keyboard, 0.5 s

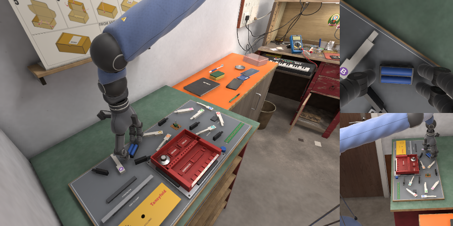R -166 478 431, 1 100 0, 22 0 98, 64, tips 0 -44 177, 15 43 178, -15 42 178. Camera 524, -3 60 80, 100 4 0

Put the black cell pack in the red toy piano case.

> f6 s1
